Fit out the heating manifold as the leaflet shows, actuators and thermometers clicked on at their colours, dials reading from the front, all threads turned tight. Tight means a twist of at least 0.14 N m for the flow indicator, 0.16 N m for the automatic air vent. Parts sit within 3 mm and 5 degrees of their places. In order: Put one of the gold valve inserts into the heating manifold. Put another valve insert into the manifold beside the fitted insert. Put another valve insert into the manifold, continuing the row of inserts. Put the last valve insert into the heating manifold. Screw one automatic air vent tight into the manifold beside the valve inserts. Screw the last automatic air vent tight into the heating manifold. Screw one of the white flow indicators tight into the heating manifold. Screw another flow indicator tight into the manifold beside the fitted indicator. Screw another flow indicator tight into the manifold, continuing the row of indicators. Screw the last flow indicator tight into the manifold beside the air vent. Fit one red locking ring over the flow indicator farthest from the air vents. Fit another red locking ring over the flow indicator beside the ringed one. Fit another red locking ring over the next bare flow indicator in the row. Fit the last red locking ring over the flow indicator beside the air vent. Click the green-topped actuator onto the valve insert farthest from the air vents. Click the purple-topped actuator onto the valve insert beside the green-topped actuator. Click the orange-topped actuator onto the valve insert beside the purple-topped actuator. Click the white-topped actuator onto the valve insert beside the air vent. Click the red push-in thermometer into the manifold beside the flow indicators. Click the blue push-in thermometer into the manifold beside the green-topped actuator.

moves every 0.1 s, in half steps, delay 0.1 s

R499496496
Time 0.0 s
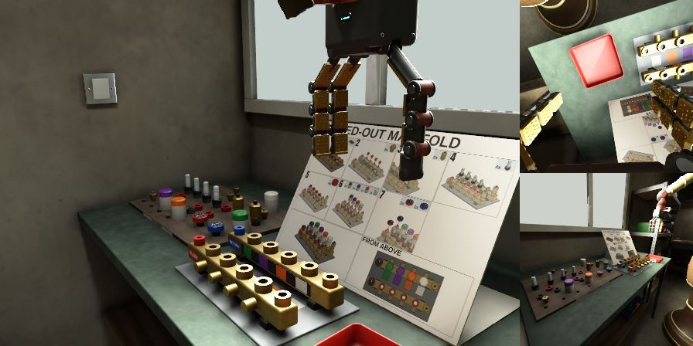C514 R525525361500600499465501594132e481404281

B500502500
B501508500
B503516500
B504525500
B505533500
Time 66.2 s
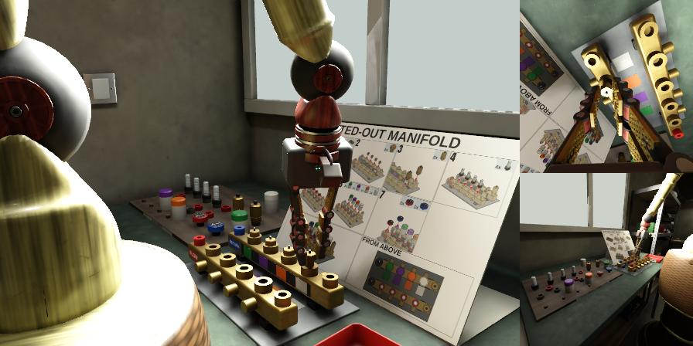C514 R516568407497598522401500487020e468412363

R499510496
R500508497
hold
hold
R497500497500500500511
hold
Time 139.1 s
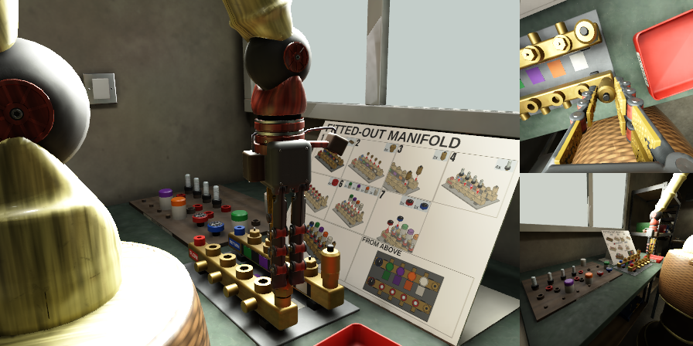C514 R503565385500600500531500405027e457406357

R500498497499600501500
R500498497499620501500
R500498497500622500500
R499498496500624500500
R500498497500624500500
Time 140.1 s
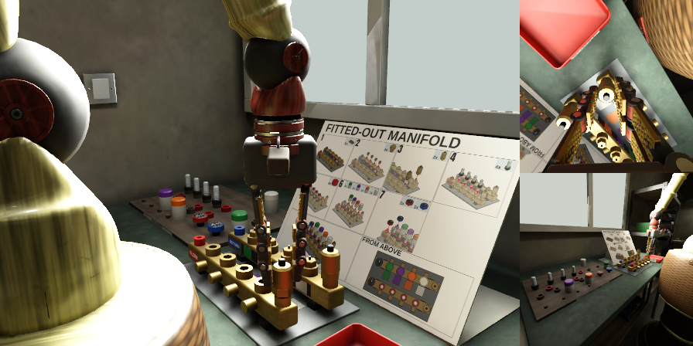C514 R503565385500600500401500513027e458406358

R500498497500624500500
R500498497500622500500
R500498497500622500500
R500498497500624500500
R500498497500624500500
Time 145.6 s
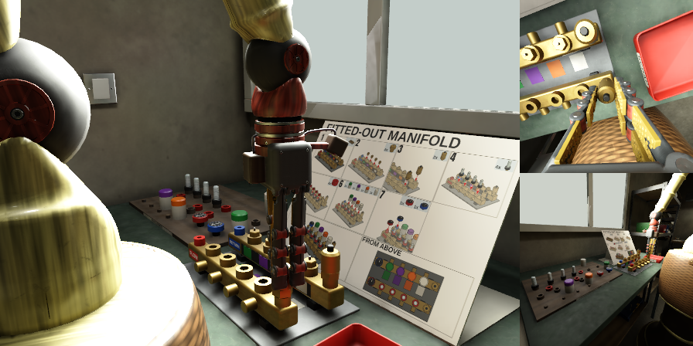C514 R503565386500600500532500405027e458406358

hold
hold
hold
R499496496500550500500
R499496496500600500500
R497496497501622501500
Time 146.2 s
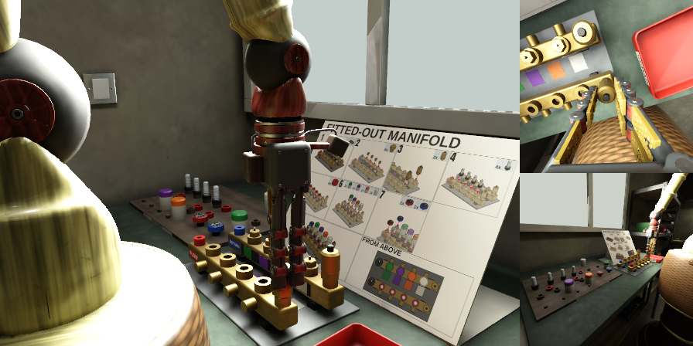C514 R503565386500600500519500402027e458406358

R497496497501622501500
R497496497500622500500
R497496497500624500500
R499496499501624501500
R499496499501624501500
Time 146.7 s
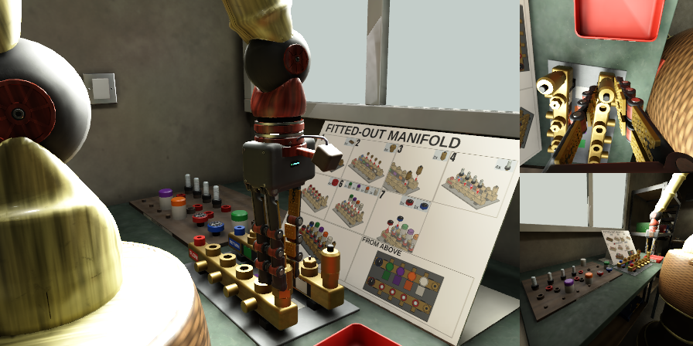C514 R503565385500600500420500439027e458406358

R499496499500624500500
R499496499500622500500
R499496499501622501500
R499496499500624500500
R499496499500624500500
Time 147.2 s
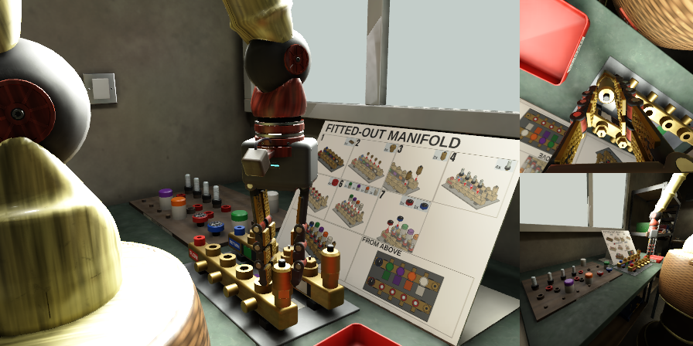C514 R503566385500600499411500545027e459406358

R500496497501624499500
R500496497500624500500
R500496497500622500500
R500496497500622500500
R500496497500624500500
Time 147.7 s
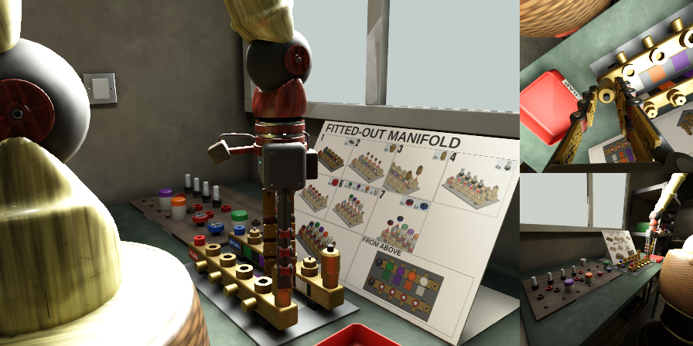C514 R503566385499600499502501600027e459406358

R500496497499624499500
R500496497499622499500
R500496497500622500500
R500496497500622500500
R500496497500622500500
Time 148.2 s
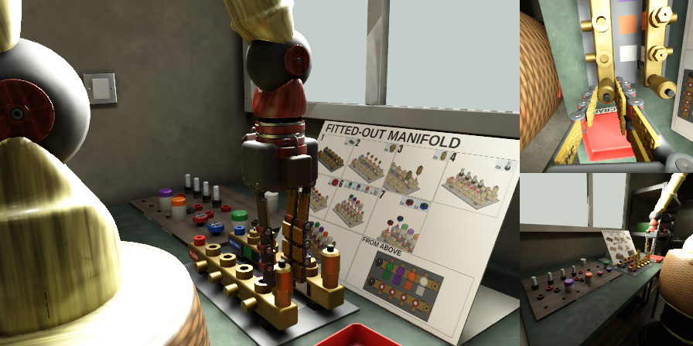C514 R503566386499600500591501541027e459406358

R500496497500624500500
R499496496499624501500
R499496496499614501510
R499496496499572501509
R499496496500528500500
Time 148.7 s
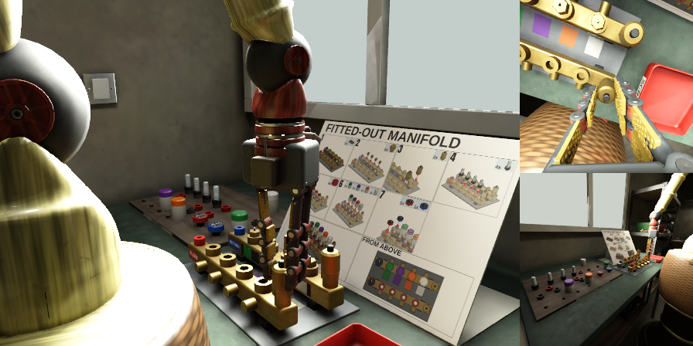C514 R503566386499600500578501438027e459406358

hold
hold
hold
hold
hold
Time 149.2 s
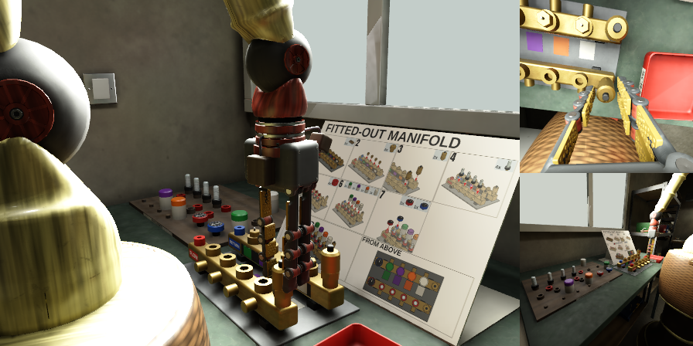C514 R503565385499600500570501428036e459406358

R499498499500492500500
R499498499500452500500
R499498499500408500500
R497496497500384500500
R499496496500380500500
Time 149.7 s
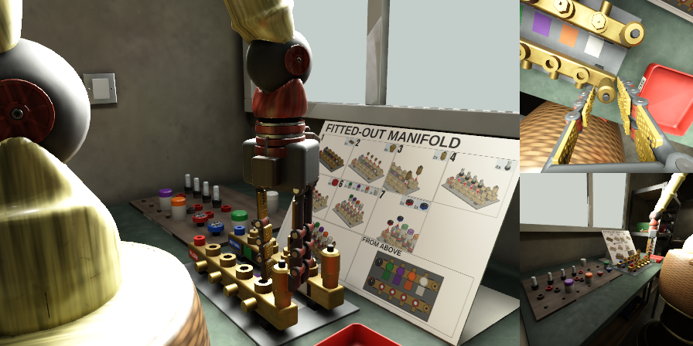C514 R503566386499600500590501456036e459406358

R500496497500380500500
R500498497500380500500
R499498499501378501500
R497498497501378501500
R500496497500380500500
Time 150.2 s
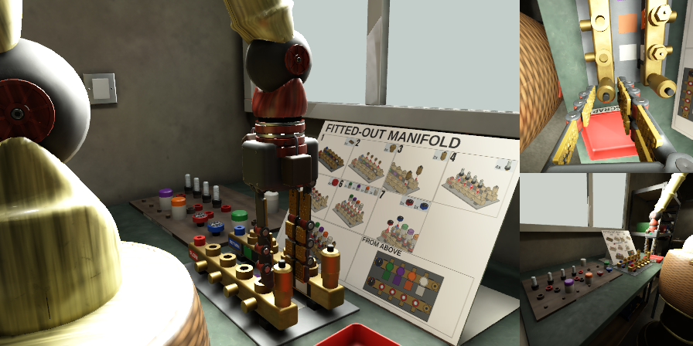C514 R503566385499600499580501560036e459406358

R499498496500388500486
R499498499500428500500
hold
R500496497501496499500
hold
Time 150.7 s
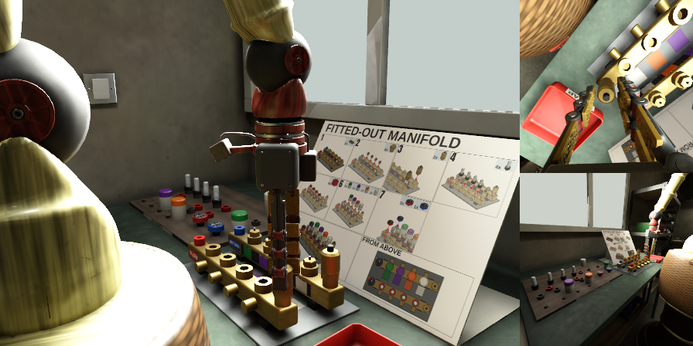C514 R503566386499600499517501599035e459406359

Re489514492
hold
hold
R499498499500508500500
R499498499500540500500
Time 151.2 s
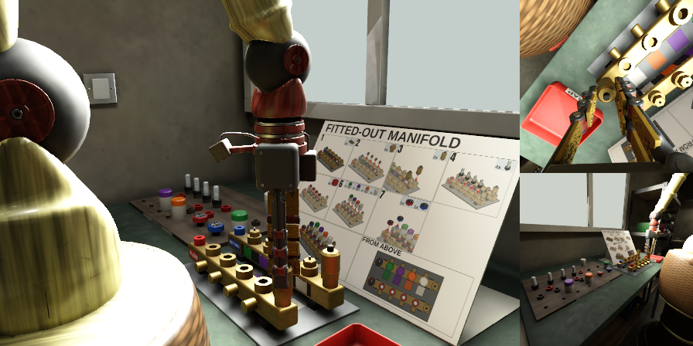C514 R503566385500600500517500599027e458406358

R499498499500576500500
R499498499500596500500
R499498499500598500500
R499498499500598500500
R499498499500598500500
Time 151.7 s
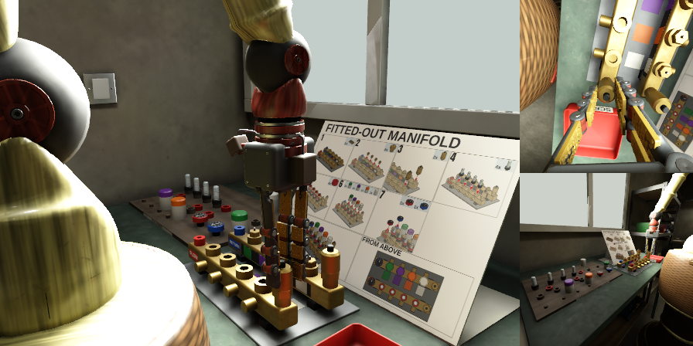C514 R503566385500600499572501569027e458406358

R499498499500600500500
R499498499500600500500
R499498499500600500500
R500498497500598500500
R500498497501592501500
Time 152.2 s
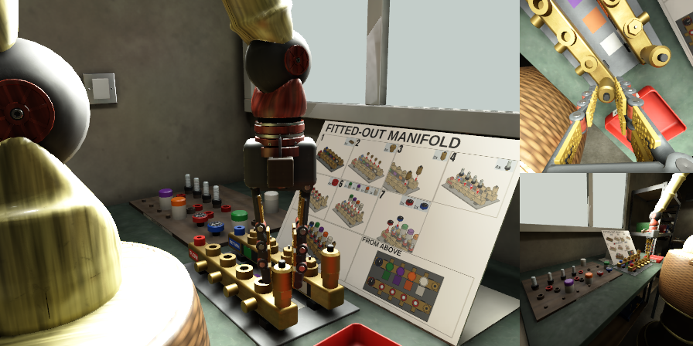C514 R503566385499600499600501496027e458406358

R500498497500580500500
R500498497500562500500
R500498497501542499500
R499496496501524499500
Re493508499
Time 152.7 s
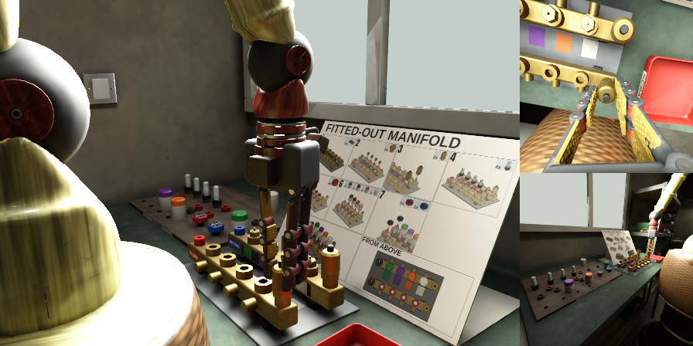C514 R503566386499600500573501432027e458406358

hold
hold
R499496496500502500510
hold
hold
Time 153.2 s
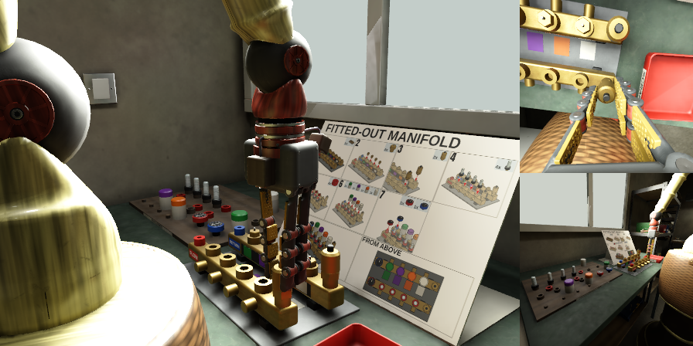C514 R503566386499600500570501429027e458407357

hold
R499498499
hold
hold
hold
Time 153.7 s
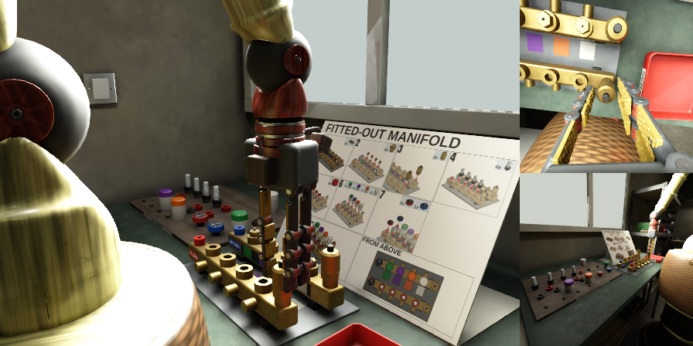C514 R503566385499600500569501428037e458407357

R499484496
R499466499500498500490
R496442507
R492426523500492500500
R486432551500472500500
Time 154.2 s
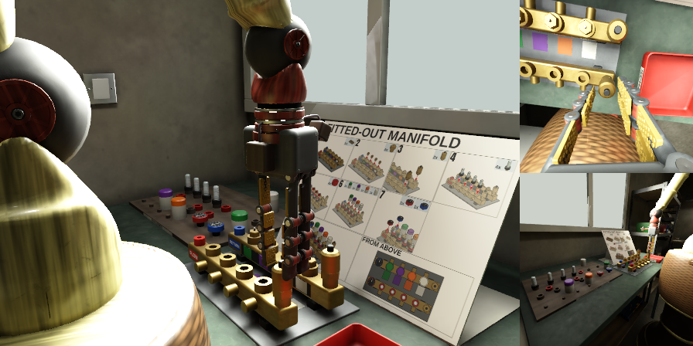C514 R503559386499600500570500429037e452404354

R479450581500450503500
R473472609500432503500
R469486625501422501500
R465496629501418501500
R463500627503416503500
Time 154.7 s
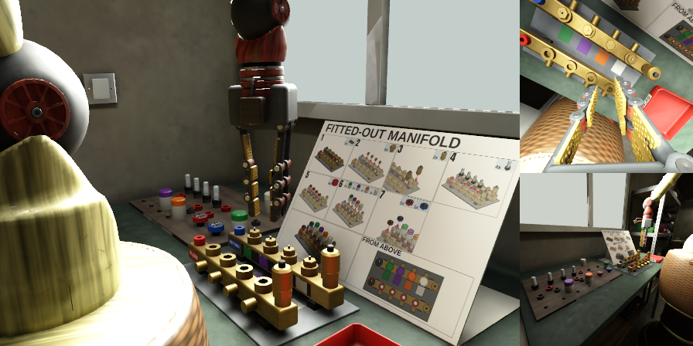C514 R499548405500600499592500461027e450403357

R463504627503416503500
R465508629504416501500
R465508629504416501500
R465508629503416503500
R465508629503416503500
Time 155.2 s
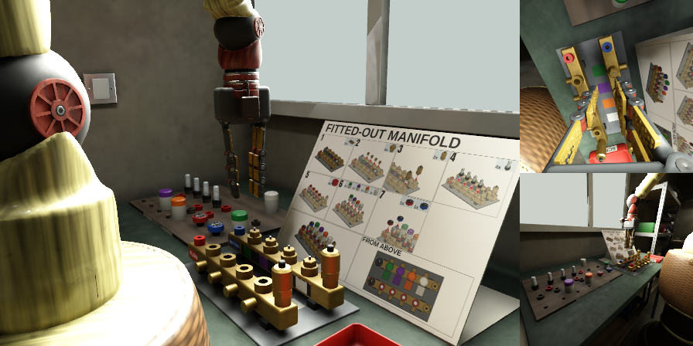C514 R489550443500600498591501542027e455407377

R465508629503416503500
R465508629504416501500
R465508629504416501500
R465508629503416500500
R465508629503418500500
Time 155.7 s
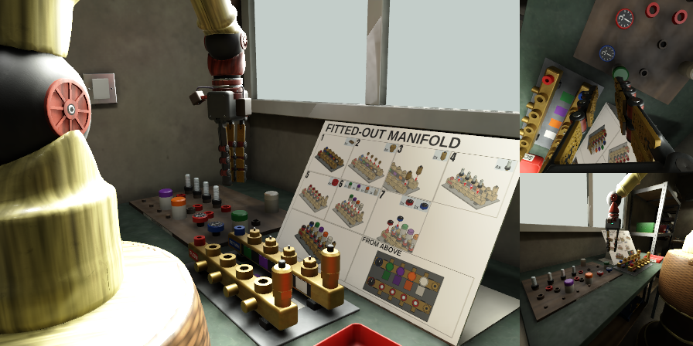C514 R480553477500600498537502593027e457416400

R463510630503418503500
R465512629503416503500
R466514627503416500500
R466518622503420500500
R472522605503432500500
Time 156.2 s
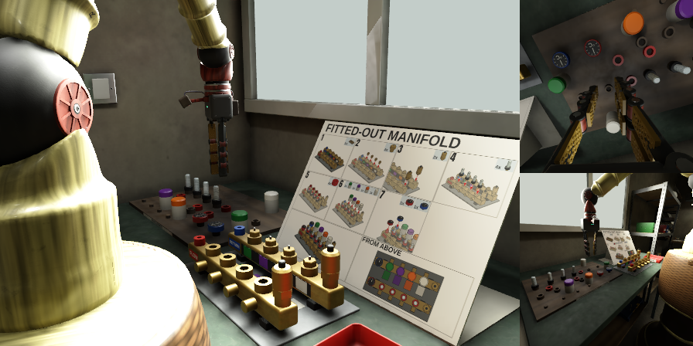C514 R472556511500600498464502593027e455431423

R476526583504444501500
R483528559504462501500
R487528541503478500500
R492524523503490500500
R496518510
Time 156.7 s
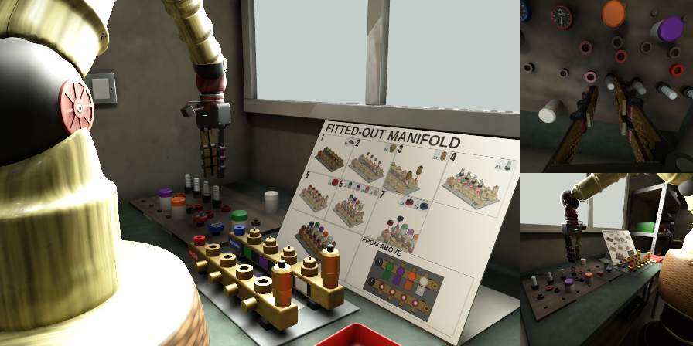C514 R466563532500600498428501569027e453447438

hold
R500500497
hold
hold
R500504497
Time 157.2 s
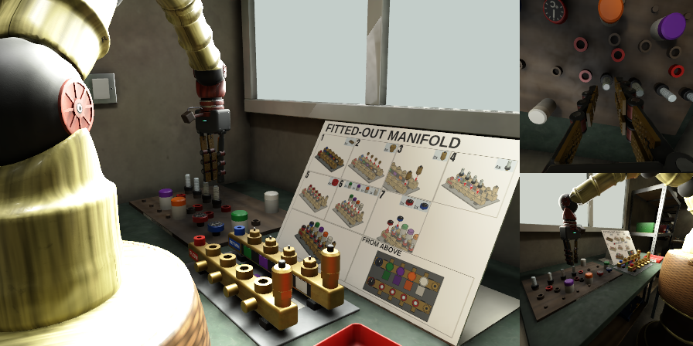C514 R466566533500600499427500568027e453449439

R499514496
R499522496
R499524496
R500524497
R500520497
